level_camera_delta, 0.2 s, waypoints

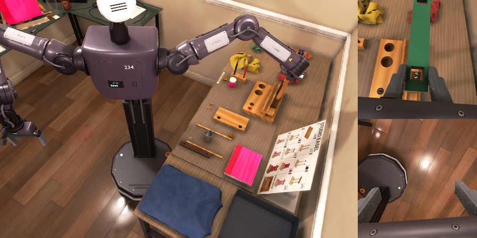R -604 906 548, 0 100 0, -100 0 -3, 110. L 627 871 975, 34 74 59, 87 0 -50, 31. Base. Camera 2000, 3 80 61, 100 -3 0

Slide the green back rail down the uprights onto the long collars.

R500500500500500500500 L502506492500500500469 B500500500
